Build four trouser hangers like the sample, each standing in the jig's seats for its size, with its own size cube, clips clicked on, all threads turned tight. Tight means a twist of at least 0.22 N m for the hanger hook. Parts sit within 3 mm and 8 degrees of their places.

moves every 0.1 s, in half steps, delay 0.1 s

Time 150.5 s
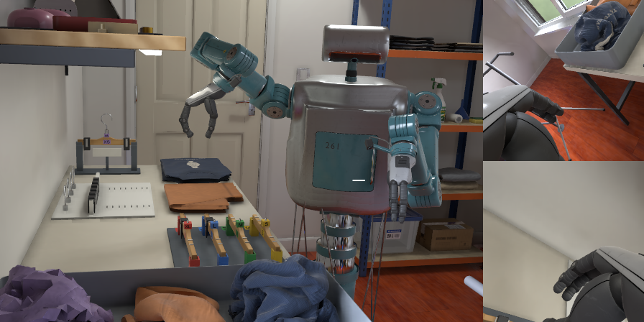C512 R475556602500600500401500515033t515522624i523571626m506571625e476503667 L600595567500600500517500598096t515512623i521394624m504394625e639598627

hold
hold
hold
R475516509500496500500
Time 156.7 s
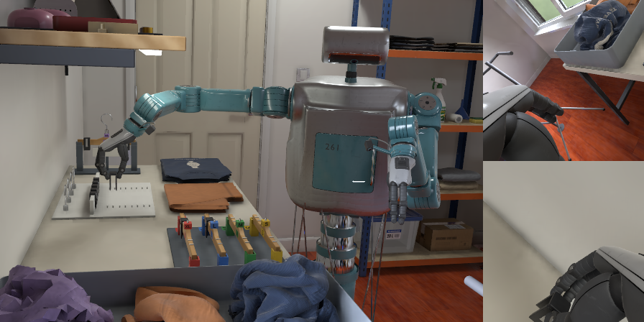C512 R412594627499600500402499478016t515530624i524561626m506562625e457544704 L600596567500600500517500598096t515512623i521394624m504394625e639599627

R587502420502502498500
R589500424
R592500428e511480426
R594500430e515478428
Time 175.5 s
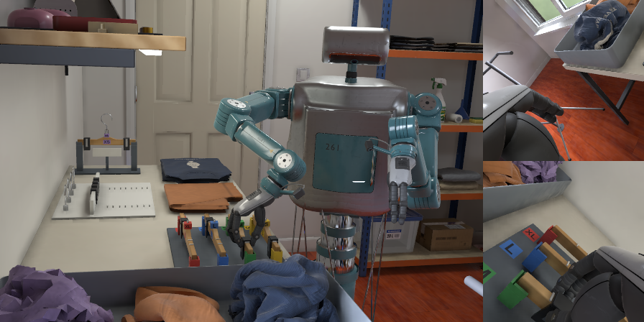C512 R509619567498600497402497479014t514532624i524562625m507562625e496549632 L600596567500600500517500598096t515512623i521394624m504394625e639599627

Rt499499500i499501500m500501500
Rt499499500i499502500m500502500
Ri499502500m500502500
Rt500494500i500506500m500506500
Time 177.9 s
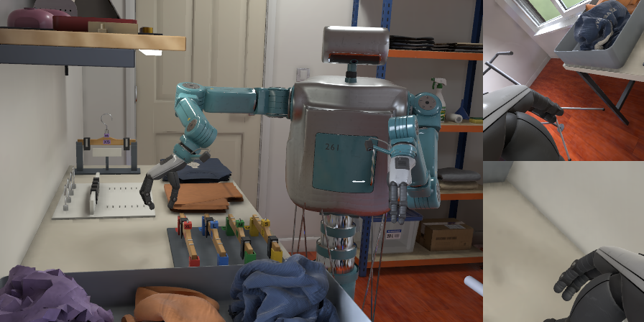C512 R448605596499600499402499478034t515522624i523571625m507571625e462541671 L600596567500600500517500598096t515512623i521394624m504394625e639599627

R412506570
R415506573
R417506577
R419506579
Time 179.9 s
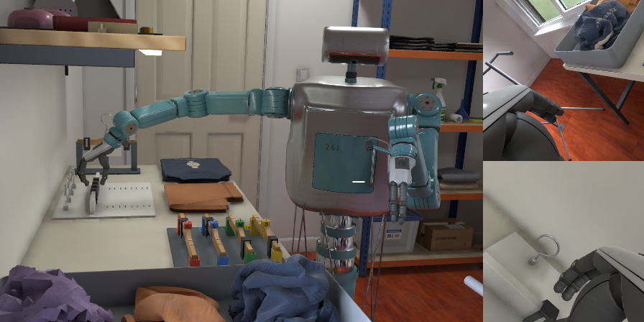C512 R381615682500600500402500478034t515522624i523571625m507571625e463550729 L600596567500600500517500598096t515512623i521394624m504394625e639599627

hold
hold
hold
R500518498
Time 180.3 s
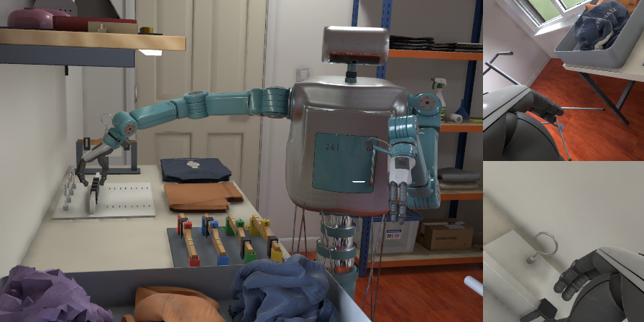C512 R381615683500600501402500478034t515522624i523571625m507571625e463551728 L600596567500600500517500598096t515512623i521394624m504394625e639599627

R500534498498502500500
R500536500
R500528500
R500516500
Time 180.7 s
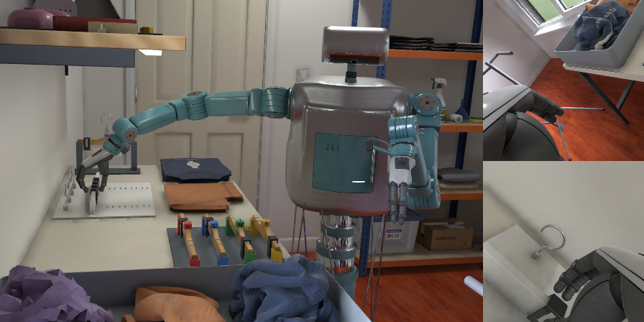C512 R381621682500600500402500479034t515522624i523571625m507571625e463552727 L600596567500600500517500598096t515512623i521394624m504394625e639599627

hold
hold
Rt500503500i500498500m500498500
Rt500506500i500496500m500496500
Rm500496500
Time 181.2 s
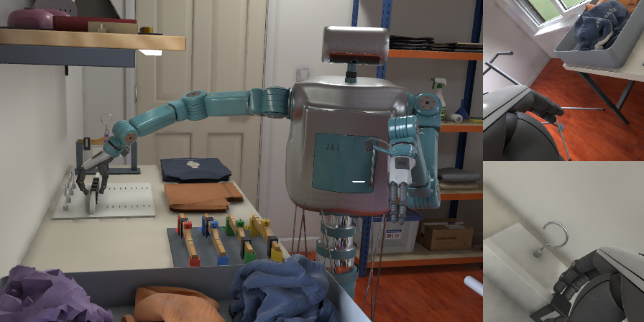C512 R381622682500600500402500479032t515523624i523570625m507570625e462552726 L600596567500600500517500598096t515512623i521394624m504394625e639599627

Rt500505500i500496500m500496500
Rt500504500i500496500m500496500
Rt500504500i500496500m500496500
Rt500504500i500496500m500496500
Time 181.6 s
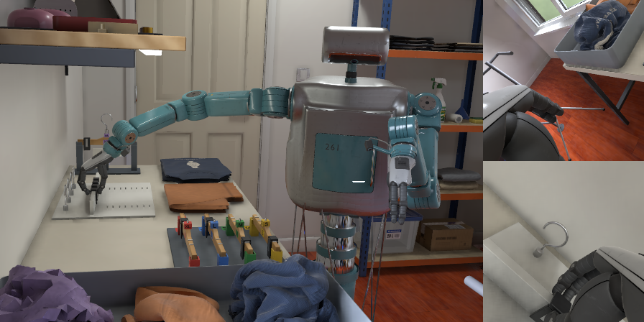C512 R381622682500600500402500479021t515529624i523565625m507565625e462552726 L600596567500600500517500598096t515512623i521394624m504394625e639599627

Rt500501500i500496500m500495500
Ri501500500m499500500
Rt501505498i500499499m499499499
Rt501510497i500498499m499498498
Rt501511497i499496499m500496498
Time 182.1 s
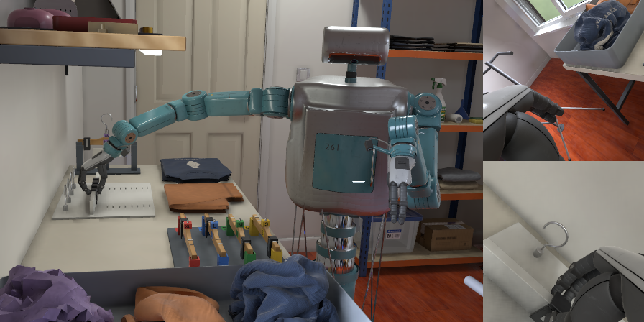C512 R381622682500600500402500479018t515531624i524564625m506564625e462552726 L600596567500600500517500598096t515512623i521394624m504394625e639599627

R500496500
R500468500
R500436498
R501408494
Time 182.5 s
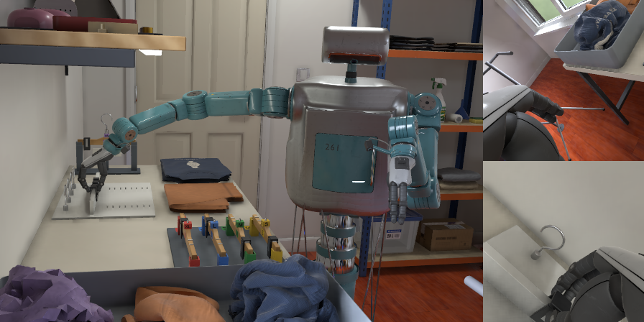C512 R381618682500600500402500479016t515532624i524563625m506563625e463552727 L600596567500600500517500598096t515512623i521394624m504394625e639599627

R504396483
R512406454
R521428425e484492472
R528458402
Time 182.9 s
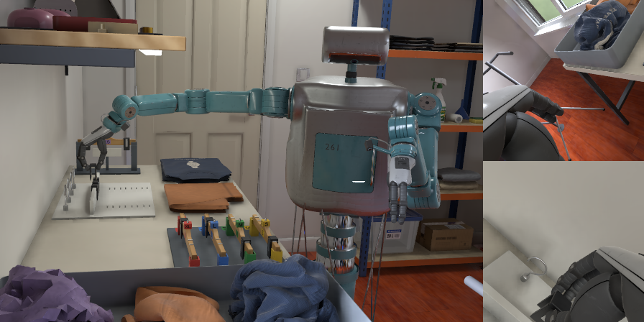C512 R383598676500600500402500479016t515532624i524564625m506563625e463549729 L600595567500600500517500598096t515512623i521394624m504394625e639599627

R533480393
R539494390
R543500392
R547502393
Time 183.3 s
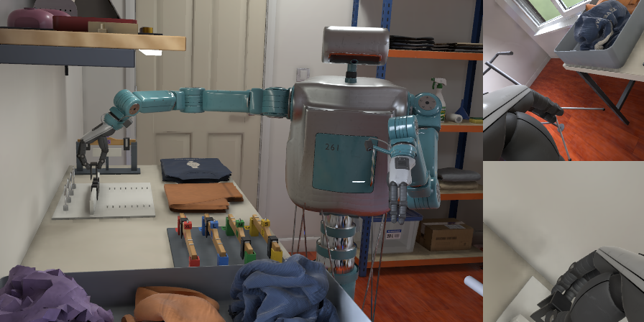C512 R390594654500600500402500479016t515532624i524564625m506563625e459546719 L600596567500600500517500598096t515512623i521394624m504394625e639599627

R549502395
R555500396
R560500398
R562500401
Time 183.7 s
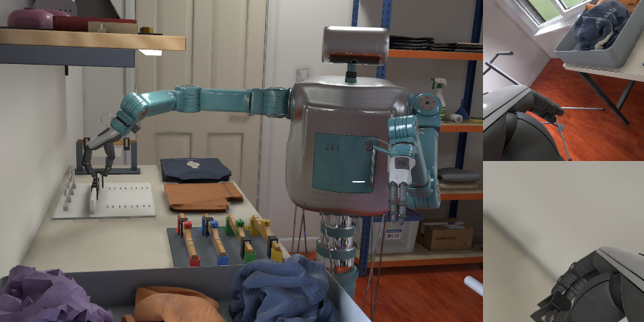C512 R400594632500600500402500479016t515532624i524564625m506563625e457544706 L600596567500600500517500598096t515512623i521394624m504394625e639599627

R567500405
R571500408
R573500410e507486429
R578500414
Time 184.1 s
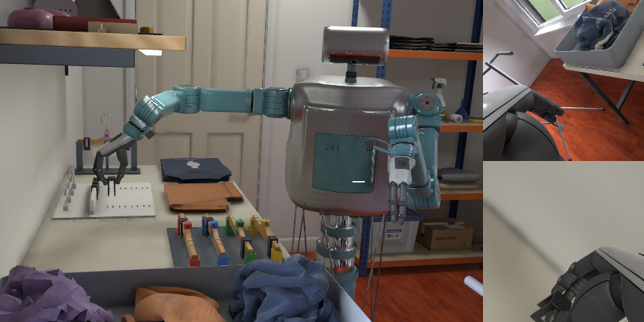C512 R415595612500600500402500479016t515532624i524564625m506563625e457543691 L600596567500600500517500598096t515512623i521394624m504394625e639599627

R580498417
R585500423500500500500
R587500424
R592500428
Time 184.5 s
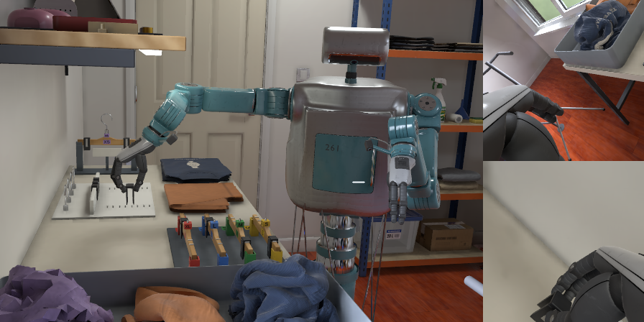C512 R429595597499600500402499479016t515532624i524564625m506563625e460541676 L600595567500600500517500598096t515512623i521394624m504394625e639599627

R594502432
R599500437e536492431
R599500441t500508498i499495499e541488428
R602500445
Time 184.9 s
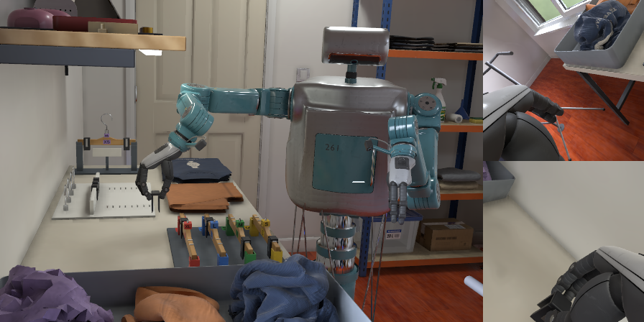C512 R452595581499600500402499479016t515532624i524564625m506563625e466540661 L600595567500600500517500598096t515512623i521394624m504394625e639599627

R604502448500500500500
R607502452
R607504454
R606516460e559506442
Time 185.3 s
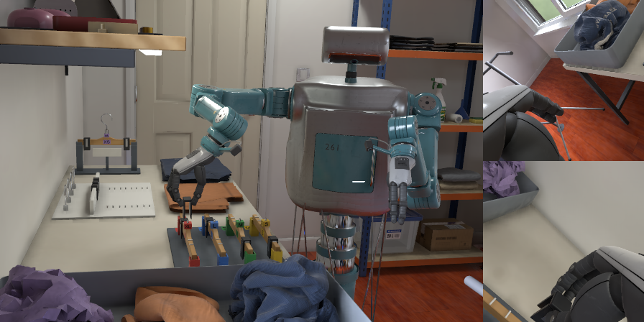C512 R474595570499600500402499479016t515532624i523563625m506563625e476540648 L600596567500600500517500598096t515512623i521394624m504394625e639599627

R599530467e560508446
R570546477e546520462
R539554487
R513538494
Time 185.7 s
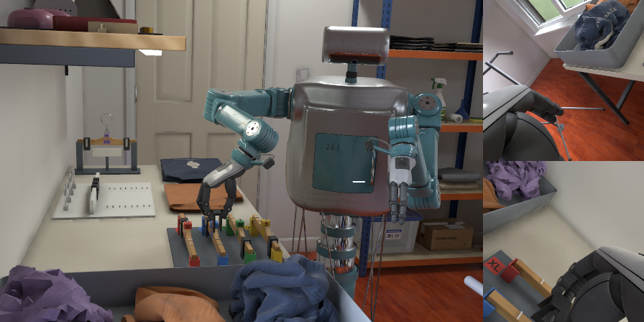C512 R491602564499600500402499479016t515532624i523563625m506563625e487542637 L600596567500600500517500598096t515512623i521394624m504394625e639599627

R504514499
hold
hold
hold
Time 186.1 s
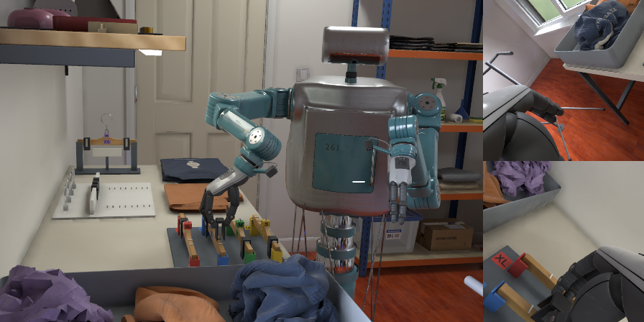C512 R492606564499600500402499479016t515532624i523563625m506563625e489545636 L600595567500600500517500598096t515512623i521394624m504394625e639599627

R500502500496502502500
R500502500492502503500
R500504500492500503500
R500508500
R498510500
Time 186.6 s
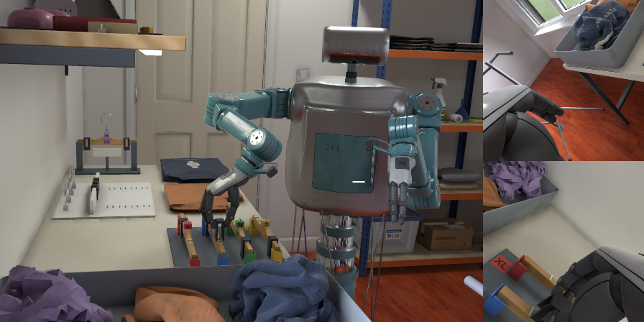C512 R492606564498600496402497480016t515532624i523563625m506563625e488545636 L600596567500600500517500598096t515512623i521394624m504394625e639599627

R498510500
R500508500
R500508500
R500506500
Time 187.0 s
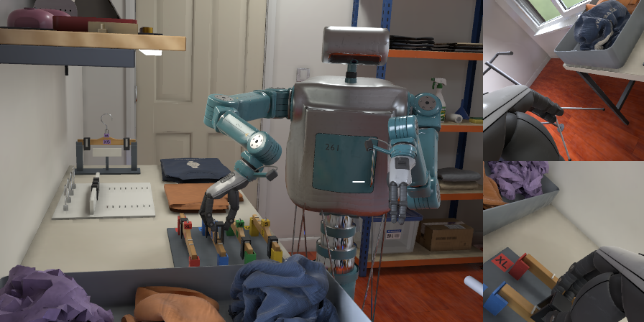C512 R492608564497600495402497480016t515532624i523563625m506563625e488546637 L600596567500600500517500598096t515512623i521394624m504394625e639599627

hold
hold
hold
R500520500t502517494i499490496m500492497
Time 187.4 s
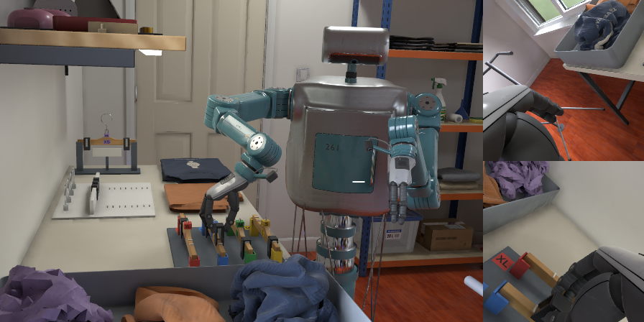C512 R492609564497600495402497480016t515532624i523563625m506563625e488547636 L600596567500600500517500598096t515512623i521394624m504394625e639599627

R500540502498500500500t503529488i498484494m499486494
R500548502t504535484i498482493m499484493
R500540500i497482493m499483493
R502534500
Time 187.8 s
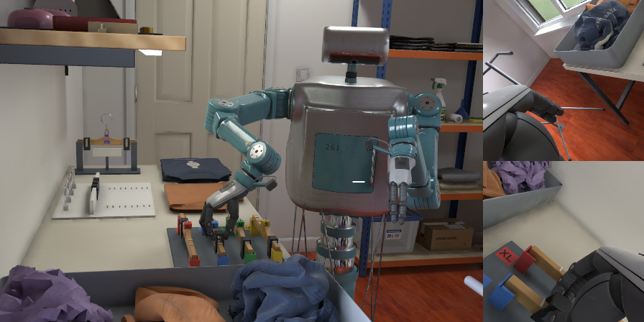C512 R492615564497600494402496480014t514533624i524562625m506563625e488550636 L600596567500600500517500598096t515512623i521394624m504394625e639599627

R500530500m499483492
R500528500t505534484
R500536502e508510497
R500538502502500500500t506535483i498483493
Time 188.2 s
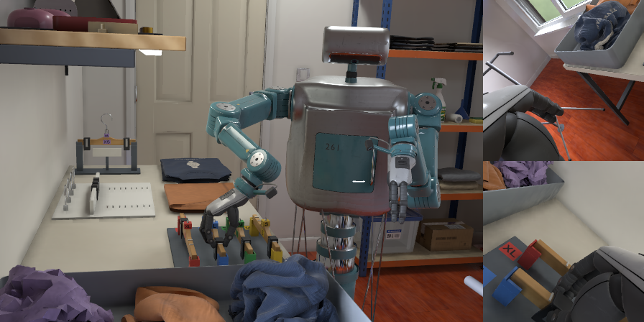C512 R492619564497600493402496480014t514533624i522562625m507562624e490553636 L600595567500600500517500598096t515512623i521394624m504394625e639599627

R500538502
R498540502
hold
hold
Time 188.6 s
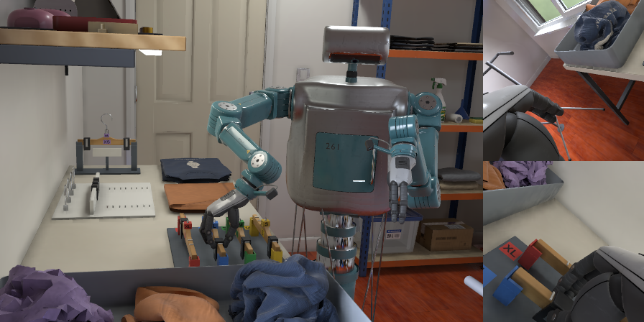C512 R492619564496600493402495480014t514534623i522562624m507563624e490552636 L601595567500600500517500598096t515512623i521394624m504394625e639599627

R498516500t505528488i499486496m499486495
R498498502t503519493i500491497m499491497
R500496500t501507498i500497499m500496499
R500496500t499500500i499500500m500500499
Rt500499500i499501500m500501500
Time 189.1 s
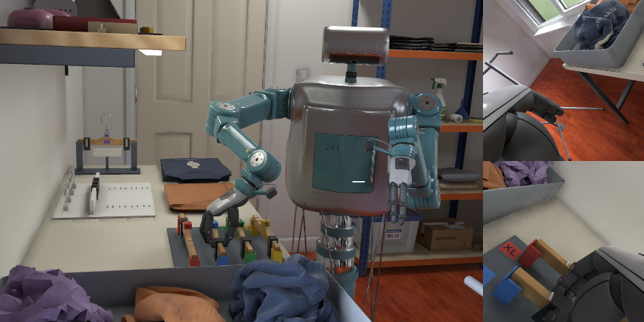C512 R492619564497600494402496480015t514533624i523563625m507563625e489552636 L600596567500600500517500598096t515512623i521394624m504394625e639599627

Rt500499500i499502500m500501500
Rt500499499m500502499
Rt500493500i500506500m500506500
Rt501491500i501507500m500507500
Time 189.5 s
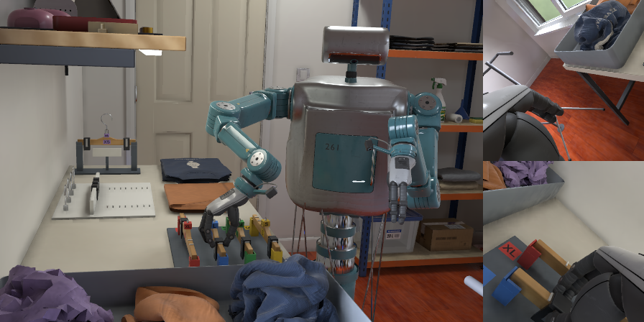C512 R492619564497600494402496480020t514530624i522565625m507565625e489552636 L600595567500600500517500598096t515512623i521394624m504394625e639599627

Rt501493501i501505500m500505501
hold
R500496500i501500500
R498470500
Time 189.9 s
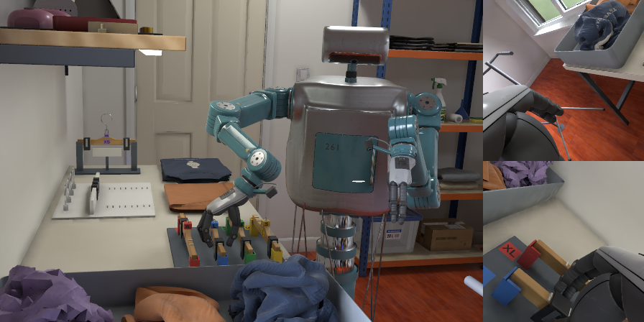C512 R492618564497600494402496480034t515522624i523571625m507572625e489551636 L600595567500600500517500598096t515512623i521394624m504394625e639599627

R492442503
R471426514
R445428525e452458536
R420454538e442468550
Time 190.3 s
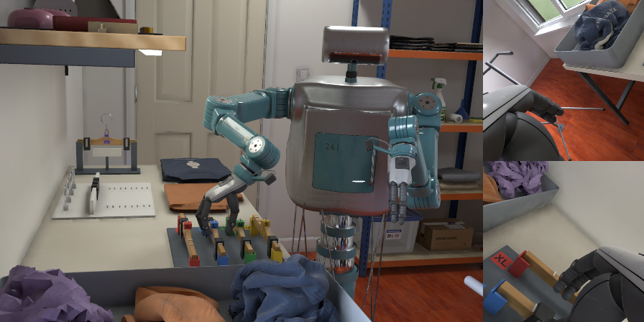C512 R491610564497600494402496480034t515522624i524571625m507572625e486547638 L600596567500600500517500598096t515512623i521394624m504394625e639599627

R408482550502500500500e437484560
R402500557e438496568
R402506557502500498500e444500570
R403506559502500498500e451500571
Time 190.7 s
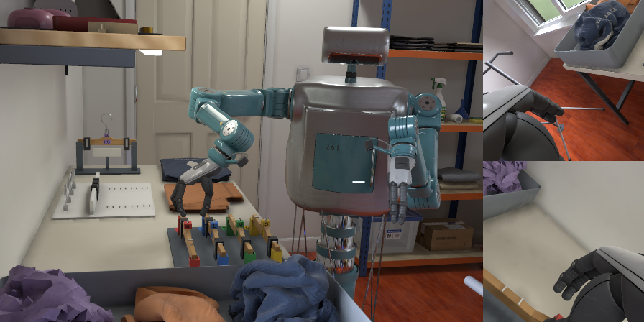C512 R472603574497600495402496480034t515522624i524571625m507572625e473542650 L600596567500600500517500598096t515512623i521394624m504394625e639599627

R405508560
R407508562
R410508566502500500500
R410506570
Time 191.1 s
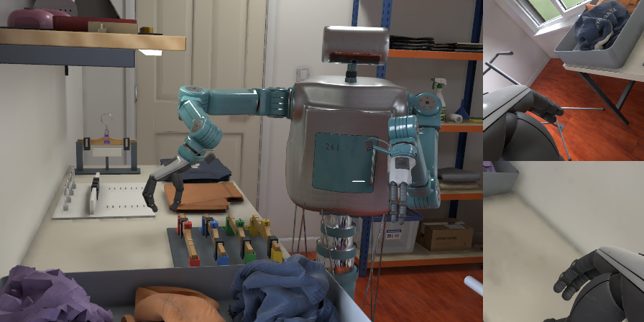C512 R452604587498600496402497480034t515522624i524571625m507572625e464543666 L600596567500600500517500598096t515512623i521394624m504394625e639599627

R412506572
R415506575
R417506577
R420506581502500500500
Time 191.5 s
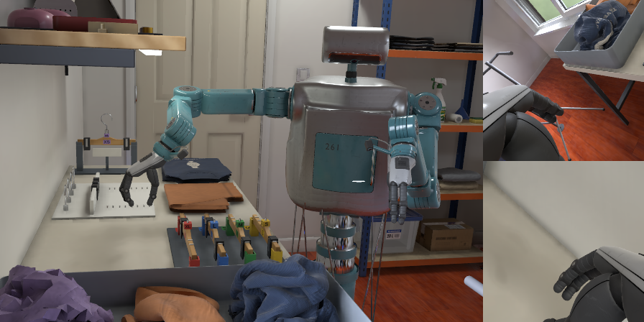C512 R434605602498600496402498480034t515522624i524571625m507572625e458544682 L600596567500600500517500598096t515512623i521394624m504394625e639599627

R424506582
R426506586
R428506588
R431506591
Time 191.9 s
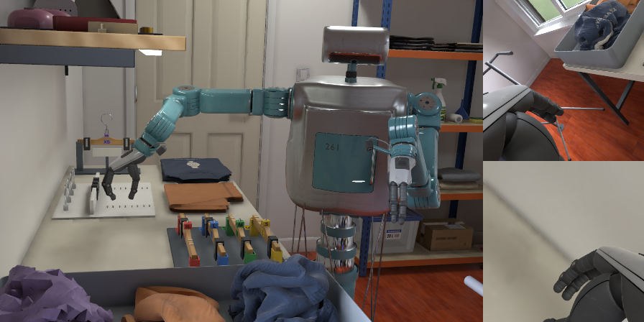C512 R417606619499600497402498479034t515522624i524571625m507572625e457545697 L600596567500600500517500598096t515512623i521394624m504394625e639599627

R435506591
R439506594502500500500e510506565
R442506596e512510561 Le498504496
R444506598e512508559
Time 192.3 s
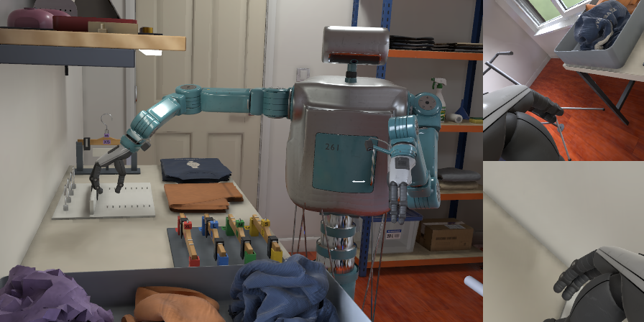C512 R404608639499600498402498479034t515522624i524571625m507572625e458545711 L600596567500600500517500598096t515512623i521394624m504394625e639599627

R446504600e513504557
R450506601e517504552
R452508601502500498500e516506544
R455508603 L500502500
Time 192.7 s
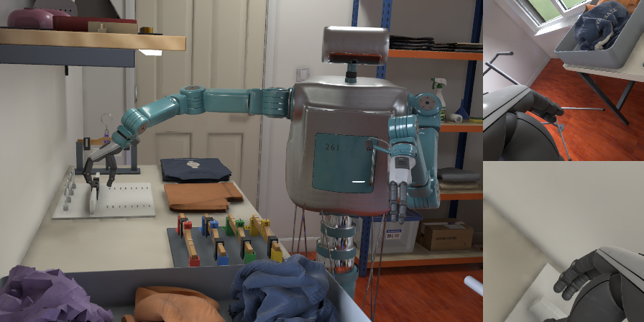C512 R394609657499600498402498479034t515522624i524571625m507572625e461547723 L600595567500600500517500598096t515512623i521394624m504394625e639599627

R457508604
R461510606
R467512603502500500500
R470520582
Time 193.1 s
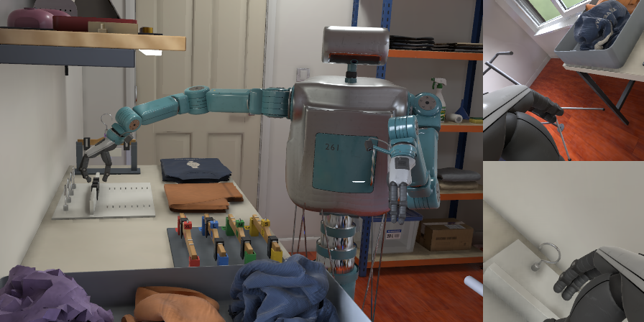C512 R385610679500600499402500479034t515522624i524571625m507572625e464547731 L600596567500600500517500598096t515512623i521394624m504394625e639599627

R475526556
R483520526
hold
hold
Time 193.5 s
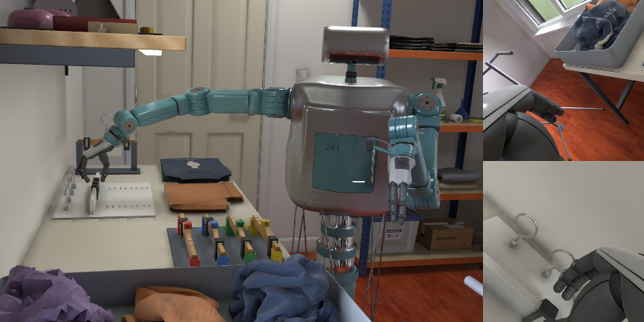C512 R379615694500600499402500479034t515522624i524571625m507572625e465549732 L600596567500600500517500598096t515512623i521394624m504394625e639599627

hold
R500516498502498502500
R500532498
R500536498
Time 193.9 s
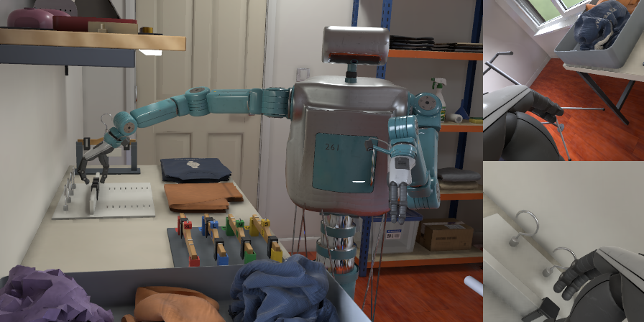C512 R379617694500600500402500478034t515522624i524571625m507572625e465549732 L600596567500600500517500598096t515512623i521394624m504394625e639599627

R500528500
R500516500e498508498
Re502506502
hold
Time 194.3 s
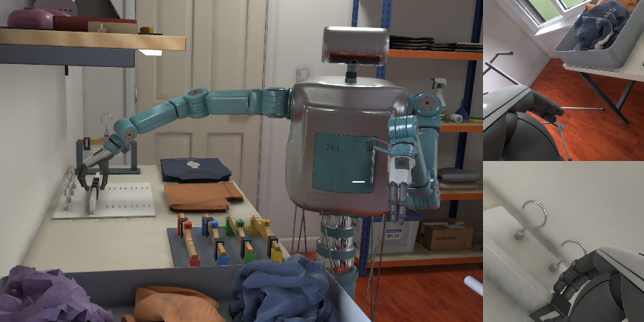C512 R379622694500600500402500478034t515522624i524571625m507572625e464550730 L600596567500600500517500598096t515512623i521394624m504394625e639599627

Rt500503500i500498500m499497500
Rt500505500i500496500m499495500
Rt500505500
Rt500505500i500496500m500495500
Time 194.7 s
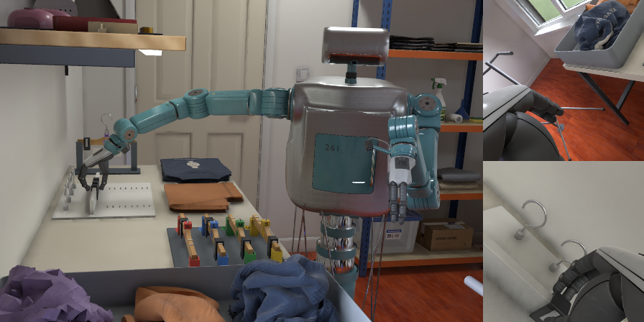C512 R379622694499600500402500478028t515525624i524569625m506568625e464551730 L600596567500600500517500598096t515512623i521394624m504394625e639600627

Rt500504500i500496500m500495500
Rt500504500i500496500m500495500
Rt500504500i500496500m500495500
Rt500502500i500496500m501500500
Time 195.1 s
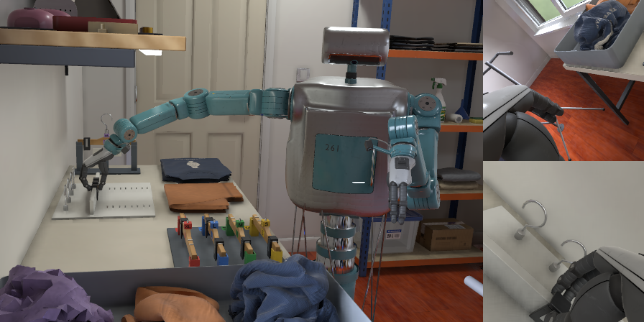C512 R379622694500600500402500478019t515530625i524564625m506563625e464551730 L600596567500600500517500598096t515512623i521394624m504394625e639600627

Ri500501500m500499499
Rt501505498i499499499m500497498
Rt501509497i499497499m499495498
Rt501511497i499495499m500495498
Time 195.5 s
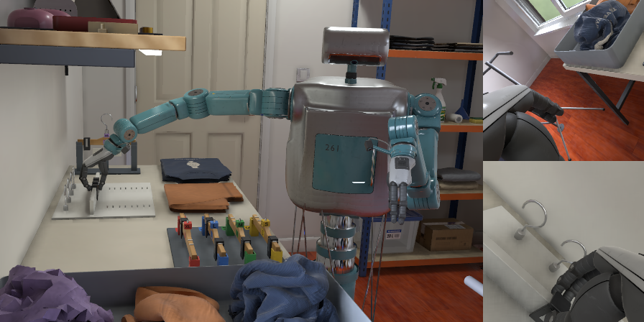C512 R379622694500600500402500478018t515531624i524564625m506563625e464551730 L600596567500600500517500598096t515512623i521394624m504394625e639600627

R500494500
R500468500t501509498
R502436498
R505408493
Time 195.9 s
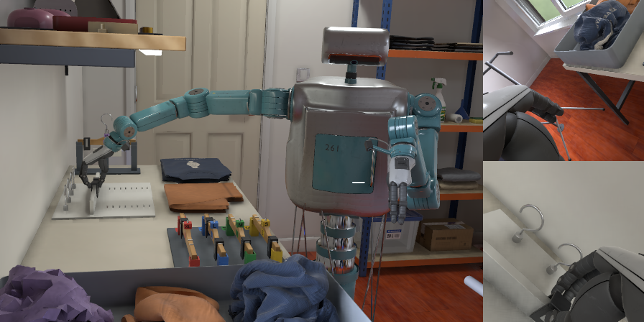C512 R379618694500600500402500478016t515531624i523563625m507563625e464550731 L600596567500600500517500598096t515512623i521394624m504394625e639600627

R510396485
R525408459e505486511
R540432432
R553462413
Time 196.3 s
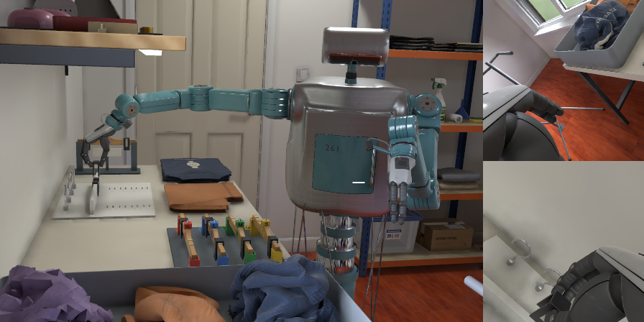C512 R382599688499600500402499478016t515531624i523563625m507563625e466546735 L600596567500600500517500598096t515512623i521394624m504394625e639600626

R563486405
R567500405
R569502405
R571504406
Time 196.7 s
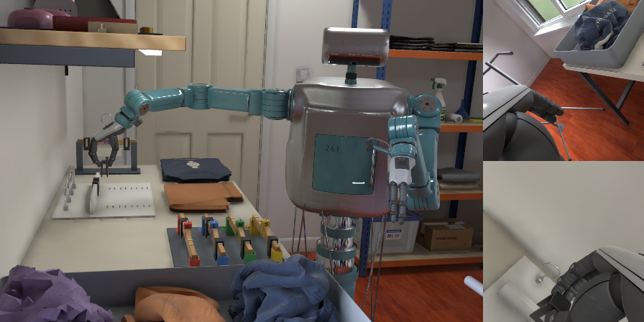C512 R395595669499600501402499479016t515531624i523563625m507563625e465544733 L600596567500600500517500598096t515512623i521394624m504394625e638600626

R573504410
R578502414
R580502413
R582502417
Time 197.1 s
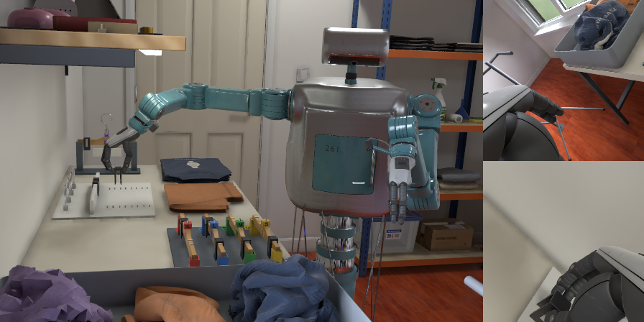C512 R411596650499600500402499479016t515531624i523563625m507563625e462543725 L600596567500600500517500598096t515512623i521394624m504394625e638600626

R587502420
R589502426
R592502430
R594502434
